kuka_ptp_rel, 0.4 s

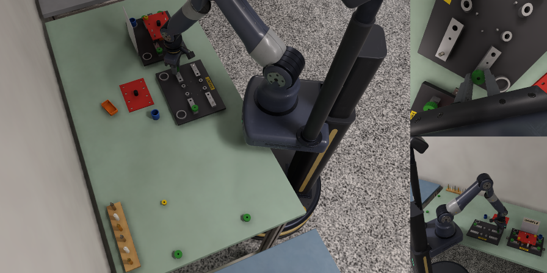R joints 23 54 90 0 36 167, 473 -179 862, 0 0 -100, 18 98 0, 25. Torso joints 585. Base. Camera 214 857 2134, 6 -49 -87, -99 -12 -1

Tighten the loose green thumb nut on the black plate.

PTP_REL {A1 0.04, A2 -0.12, A3 0.03, A4 0.04, A5 0.11, A6 0.04}
GRIP(40.2)
